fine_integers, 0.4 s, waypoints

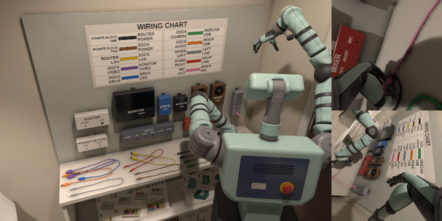R 535 -82 606, 44 -29 -85, 27 94 -18, 81, tips 13 -10 103, 18 89 104, 3 90 105. L 520 128 4, -9 34 -94, -96 -27 0, 3, tips 15 -27 90, 15 -50 91, 5 -37 60. Base. Camera -704 323 921, 87 7 -48, 8 -100 1
53494,-8226,60551,3003,26057,-3415,8060,1265,-1040,10328,1782,8902,10427,339,8965,10527,52033,12793,430,-23027,17535,4193,337,1461,-2717,8987,1523,-4962,9079,488,-3665,5967,0,0,0

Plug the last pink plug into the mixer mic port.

53475,-8212,60565,3002,26056,-3417,8060,1258,-1031,10331,1785,8896,10429,337,8961,10529,52034,12746,4967,-23023,17535,4198,0,1661,-4517,7987,1925,-3246,8087,490,-3667,5513,2,2,-1
